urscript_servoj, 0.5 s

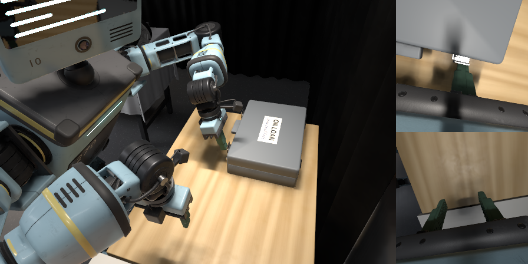R joints 143 52 -96 117 109 -83 -26, 455 -192 138, 0 19 -98, 100 1 0, 61. L joints 136 40 -100 124 78 -81 84, 483 147 63, 30 0 -95, -1 -100 0, 0. Torso joints 293. Base. Camera 661 -493 667, -30 72 -63, 94 33 -7
servoj([2.4940, 0.9064, -1.6668, 2.0413, 1.9048, -1.4565, -0.4514]) # right
rq_move(115) # right
servoj([2.3679, 0.7060, -1.7517, 2.1581, 1.3677, -1.4095, 1.4659]) # left
rq_move(255) # left
set_torso([0.293])
set_base([0.000, 0.000, 0.0000])

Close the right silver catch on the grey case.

servoj([2.4952, 0.9056, -1.6662, 2.0405, 1.9058, -1.4576, -0.4511]) # right
servoj([2.4676, 0.7628, -1.7019, 2.2363, 1.5121, -1.4713, 1.4670]) # left
rq_move(202) # left
set_base([0.000, 0.000, -0.0001])
